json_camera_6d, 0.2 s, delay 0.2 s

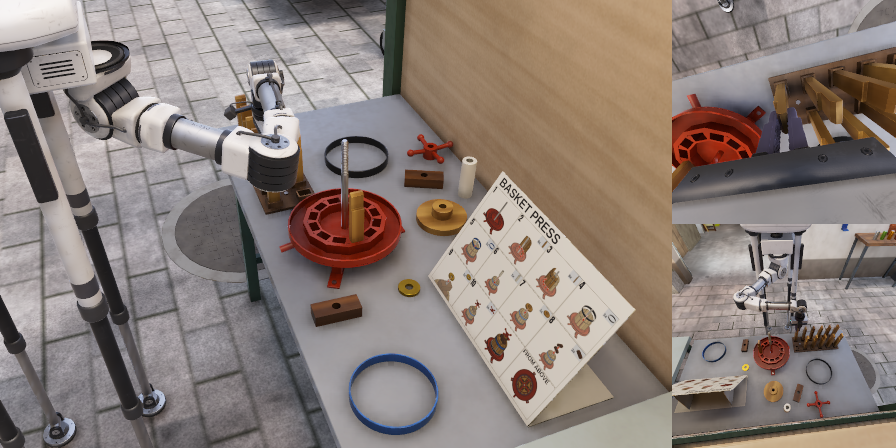R -164 -167 1610, 0 76 65, -34 -61 72, 12. Base. Camera 1798, -1 -77 -64
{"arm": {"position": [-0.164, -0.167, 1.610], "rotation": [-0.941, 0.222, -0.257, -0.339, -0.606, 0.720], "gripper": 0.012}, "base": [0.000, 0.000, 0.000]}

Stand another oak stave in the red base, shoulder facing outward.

{"arm": {"position": [-0.165, -0.174, 1.604], "rotation": [-0.940, 0.222, -0.257, -0.340, -0.605, 0.720], "gripper": 0.000}, "base": [0.000, 0.000, 0.000]}
